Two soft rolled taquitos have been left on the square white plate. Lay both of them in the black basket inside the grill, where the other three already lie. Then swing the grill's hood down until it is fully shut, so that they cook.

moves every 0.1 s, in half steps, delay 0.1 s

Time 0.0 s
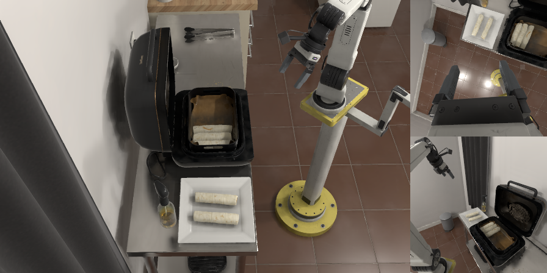C551 R554709467453584473457506590068

hold
R493512498500502500500
R481532494502506499500
R467560489502512499500
R455584486502516499500
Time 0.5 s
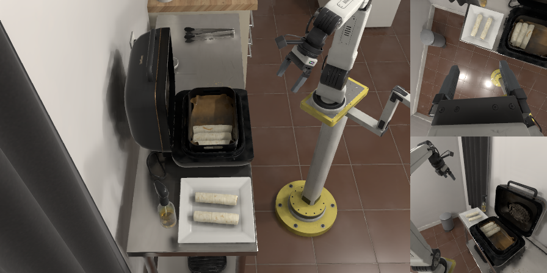C551 R552713467453584474460505592068

R450596482502520499500
R447600482504520499497
R447600482504518499500
R445600483502516499500
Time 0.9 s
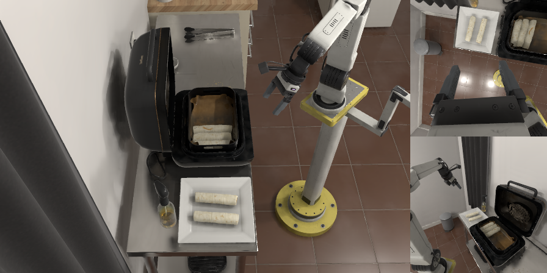C551 R541734463450585483473503596065

R445598483502516499500
R447598482502516499500
R447600482502516499500
R447600482502516499500
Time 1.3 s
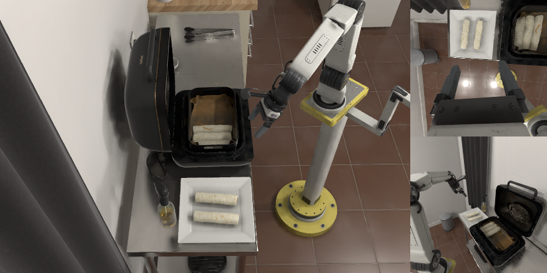C551 R530755459450586490485502599065

R449598481502514499500
R449598481502514499497
R447600482502514499500
R447598482502514499500
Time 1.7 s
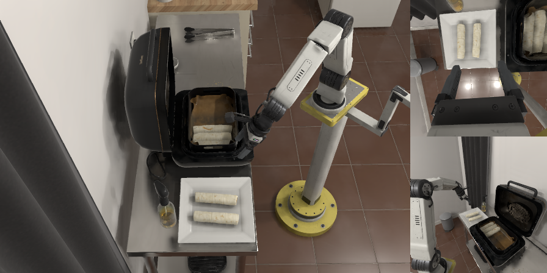C551 R519776455450587497496501600062

R447598482500512497500
R447598482500512497500
R449600481500512497500
R449600481500512497497
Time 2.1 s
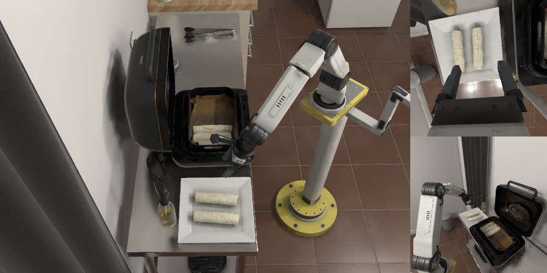C551 R508797451452588502505500600062

R454586484500510497500
R465566486500506497500
R480540490499504498500
R492516496
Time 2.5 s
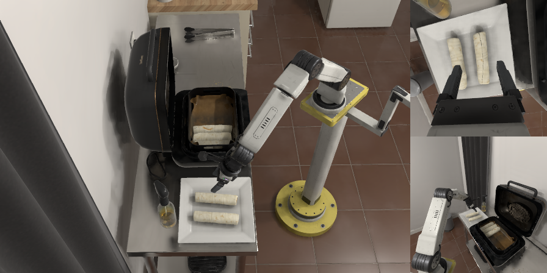C551 R499813448454589506511500599059

R497502500
hold
hold
R501522502
R502546503
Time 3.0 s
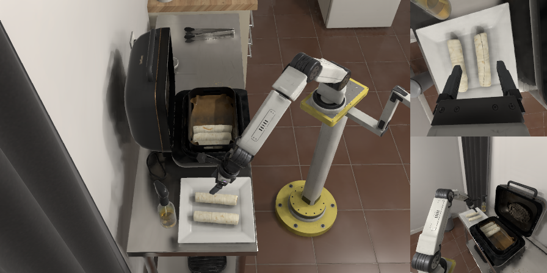C551 R498814448454589505512500599059

R504572505
R504586505500500500496
R504586505
R502574503500500500493
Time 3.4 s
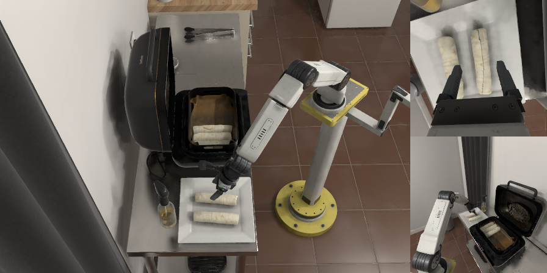C551 R499828448454589505512500599059

R500558500
R500546500
R500526500
hold
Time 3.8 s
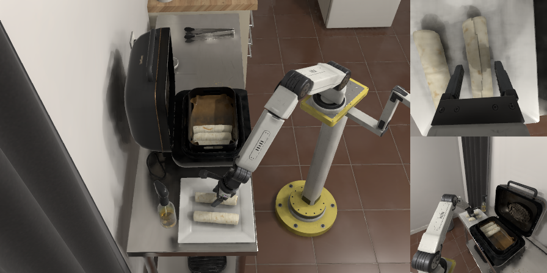C551 R499841449454589506512500599052

hold
R500498500500500500476
hold
R500500500
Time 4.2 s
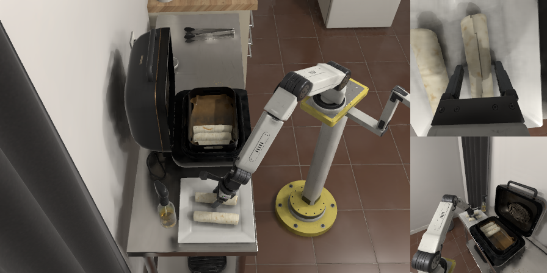C551 R499842449454589505512500599046

R500500500500500500496
hold
hold
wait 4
R501476502
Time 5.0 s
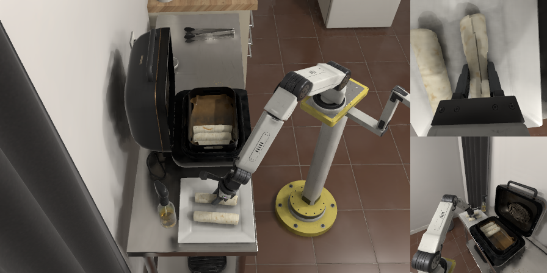C551 R499842449454589505512500599028

R500450503
R498420504
R500404507
R501392514
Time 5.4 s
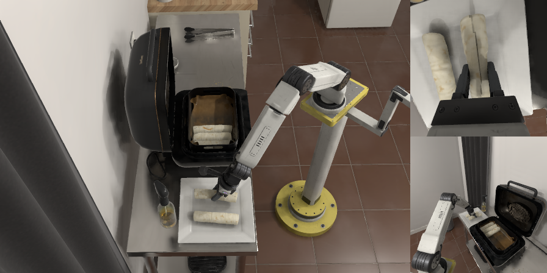C551 R499832449454589505512500599028

R500394527
R499402546502498499500
R500414564504498499500
R500436584506496498500
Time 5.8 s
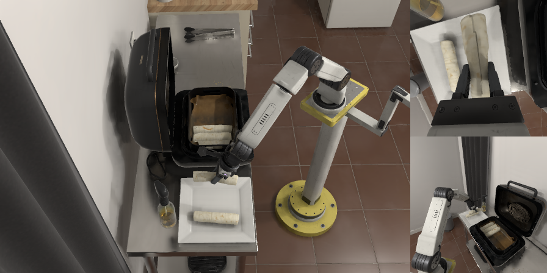C551 R499811455454589505511500599027

R499458597
R499478607505496496500
R500492612506496498500
R498500613506496498500
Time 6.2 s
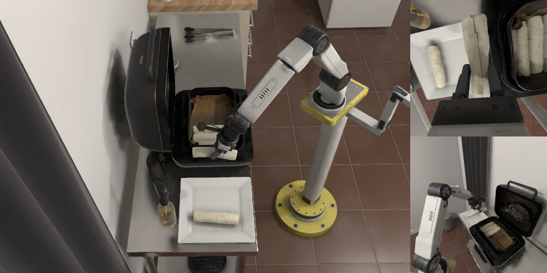C551 R499801475455589507508496600027

R498502613506496498500
R500502612506496498500
R500502612506496498500
R500502612506496498500
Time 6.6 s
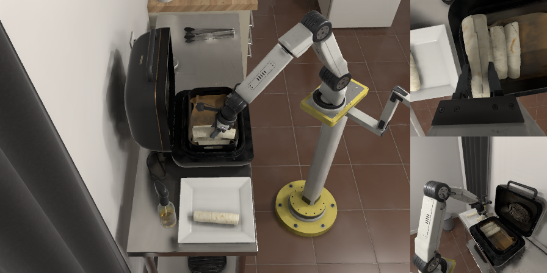C551 R499801498456589509505492600027

R500502612506496498500
R499502607506496498500
R500502602506496498500
R499502583504496499500
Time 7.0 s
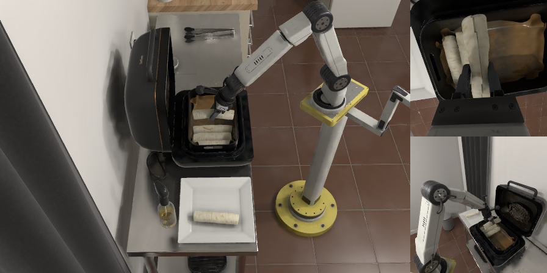C551 R498801522457590511502488599027

R500500557
R500500530
R500500510502500499500
hold
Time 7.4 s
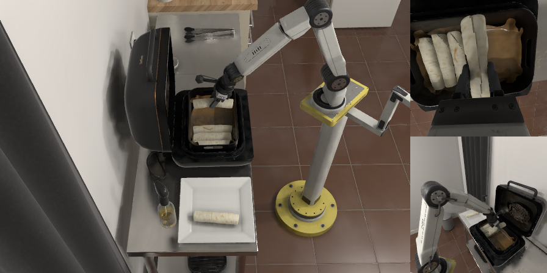C551 R498802535457590512500487599027

hold
hold
R499520498
R499544498
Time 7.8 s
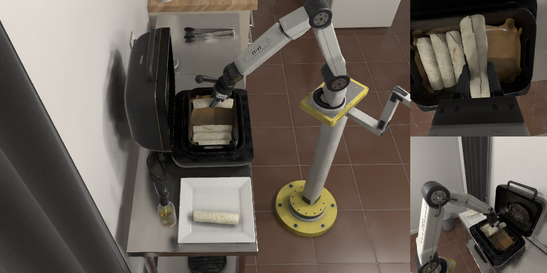C551 R498802535458590513500486599027

R500570497
R500584497
R502582499
R502568499
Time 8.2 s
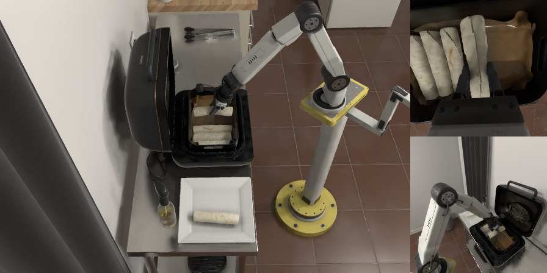C551 R498815534458590513500486599027

R502554499
R500540500498500501517
R500522500
hold
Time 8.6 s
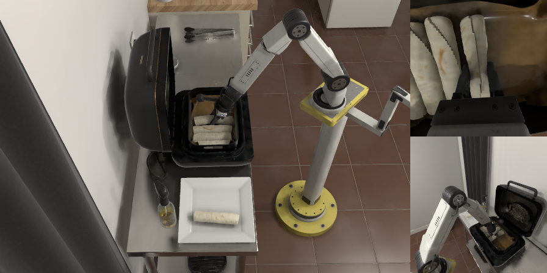C551 R498827534458590512500486599027

hold
hold
hold
hold
R500478500
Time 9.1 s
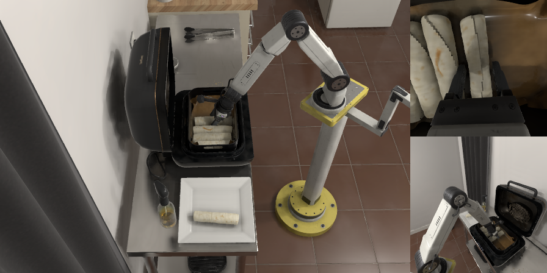C551 R498828534457590512500486599044

R502450499
R503424498
R506410491502500499503
R504410468500500500500
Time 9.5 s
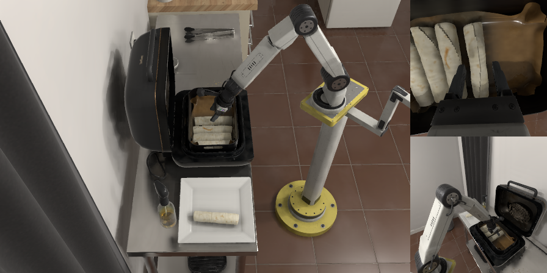C551 R499816534457590512500486599046

R502418442498500501503
R500444416496502501500
R498472400496504501504
R497494391497504502500
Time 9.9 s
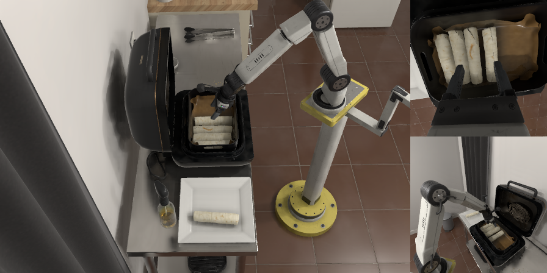C551 R499802520457590511501488599054

R496502389497504502503
R496506389496504501500
R496508389496504501500
R498510390495502504500
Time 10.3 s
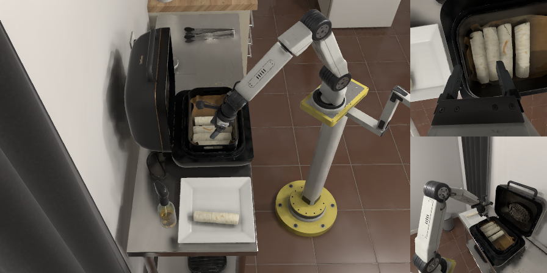C551 R499802497457589511504490599057

R498512390495502504503
R498516390494504502500
R498520390496504501500
R500522391497502502500
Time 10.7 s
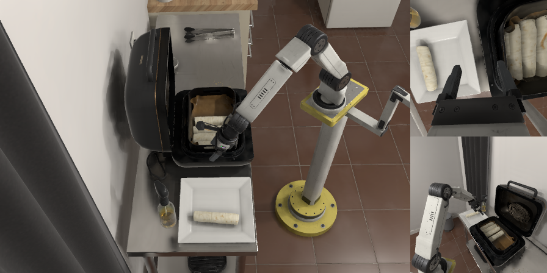C551 R498805473455589509507494600060

R500522391495502504500
R500524391494504502500
R498524392496504501500
R499524397497504502500
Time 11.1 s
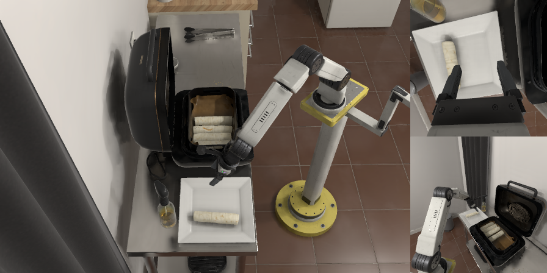C551 R498810451454589507510497599060

R499522401495502504500
R501518420
R499514441497502500500
R499508468498502501500
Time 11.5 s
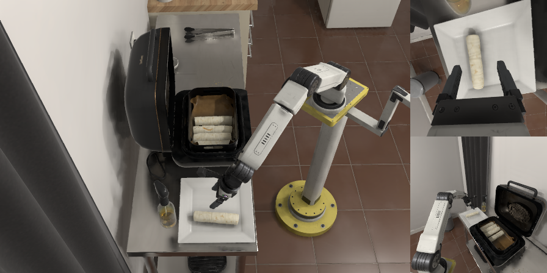C551 R498814432453588506511499599060

hold
hold
R500498500
hold
R500510500
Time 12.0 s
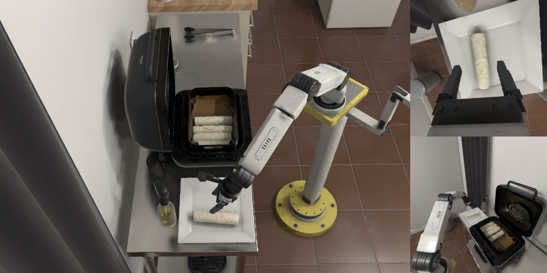C551 R498814429453588506512500599060

R500530500
R502556499500498500497
R502578499
R503586500499500498495
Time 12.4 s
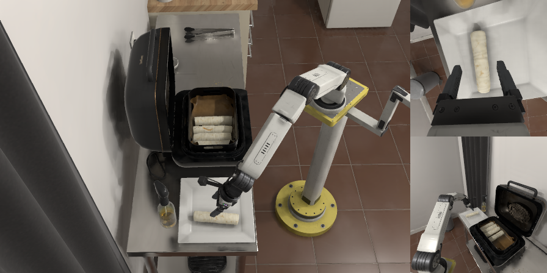C551 R498822429453588506511500599057

R503580500
R502566499
R500554500
R500538500
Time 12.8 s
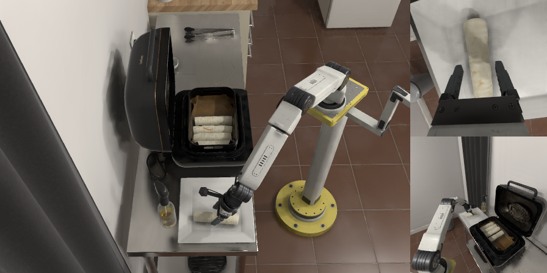C551 R499838429453588505512500599054

R500518500
R500504500500500500497
hold
R500500500500500500474
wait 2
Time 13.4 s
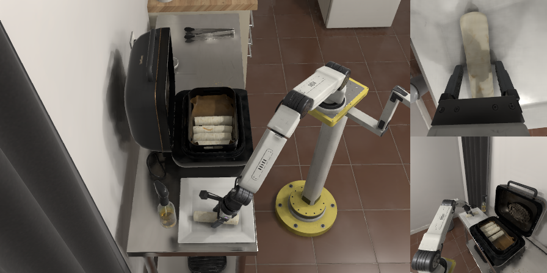C551 R499842429453588505511500599054

hold
hold
R500500500500500500495
hold
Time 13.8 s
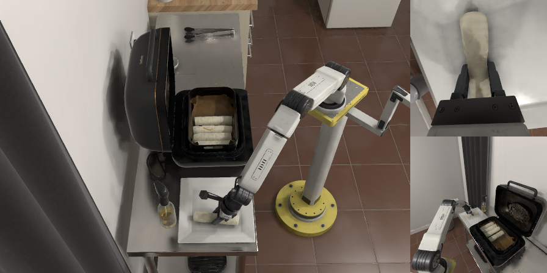C551 R499842429453588505511500599028

hold
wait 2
R501478502
R500450503
R498420504
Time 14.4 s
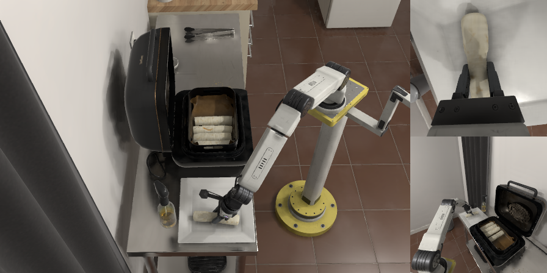C551 R499839429453588505511500599027

R500406507
R501394514
R501394524
R499402543502500499500
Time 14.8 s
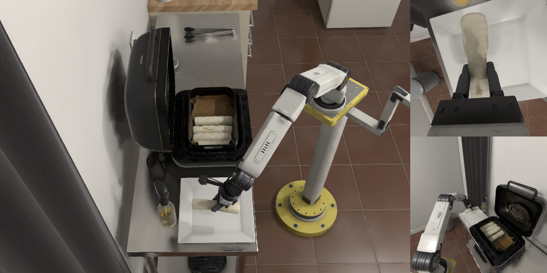C551 R499819431453588505511500599027

R499414560504498499500
R500434582506498498500
R499454597506498498500
R500476604506498498500
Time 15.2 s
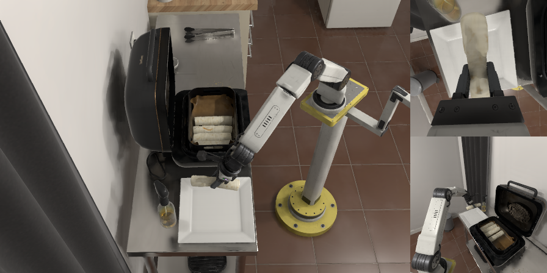C551 R499802446454588507510497599027

R499488607506496498500
R499498610506496498500
R500500612506498498500
R500502612506498498500
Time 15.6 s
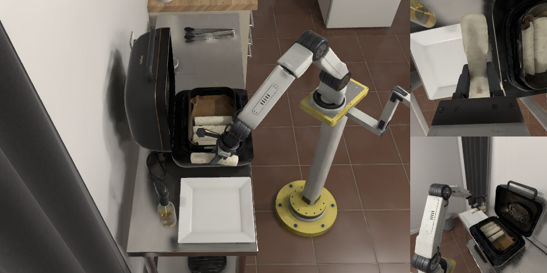C551 R499800468455589509508493599027

R500502612506498498500
R502502610506498498500
R500502609506498498500
R499502610506496498500
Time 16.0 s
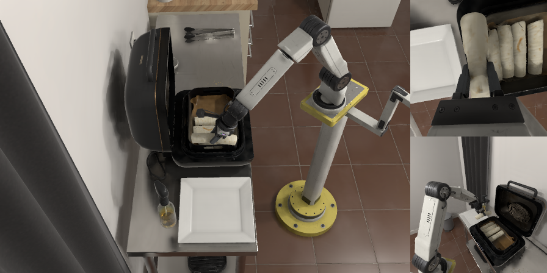C551 R499801492456589512506489599027

R499502610506496498500
R500500612506498498500
R500500612506498498500
R500502612506498498500
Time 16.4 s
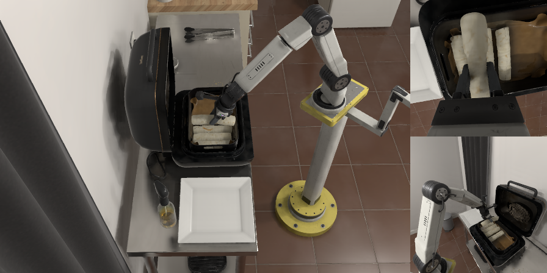C551 R498801515457589515503485599027

R500502609506496498500
R501502606506496498500
R501500599506498498500
R499500580
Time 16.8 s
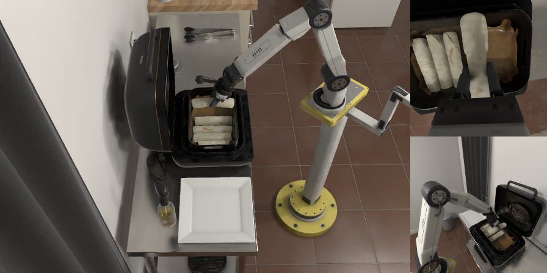C551 R498802538457589517500481598027

R500500557504500499500
R500500530
hold
hold
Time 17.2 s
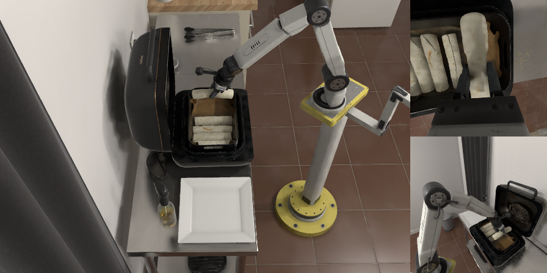C551 R498802548458589519500479598027

hold
R500520500
R500544500500498500500
R500570500
R499582498
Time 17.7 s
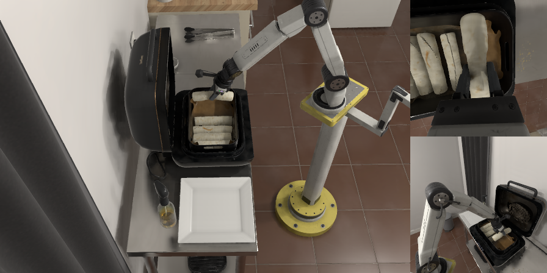C551 R498806548458589519500479598027

R500580497
R502568499
R502552499
R500540500500500500517
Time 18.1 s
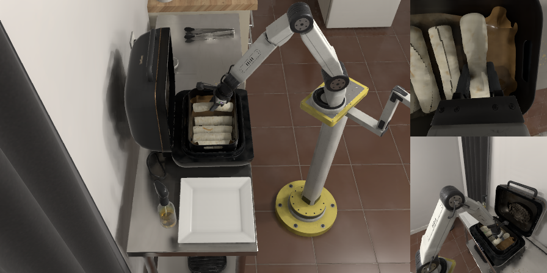C551 R498822548458589519499479598027

R500522500
hold
hold
R500500500
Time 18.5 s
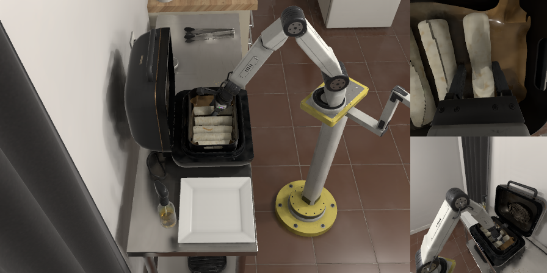C551 R498827548458589519499479598044

hold
hold
R501476502
R503450500
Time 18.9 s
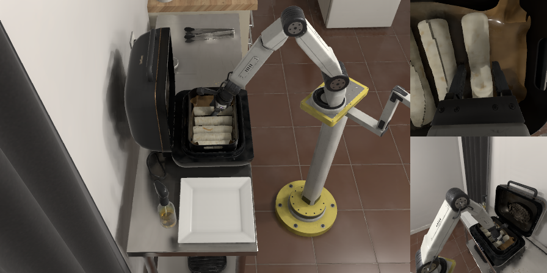C551 R498827548458589519499479598044

R504430499498502501500
R503422498497504500500
R498410497494508502500
R492398493490514503500
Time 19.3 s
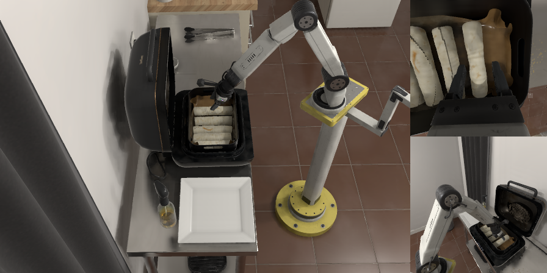C551 R499814548458589519501480598044

R486400491484520505500
R481410487479524508500
R475420486477528509500
R475424486476530508500
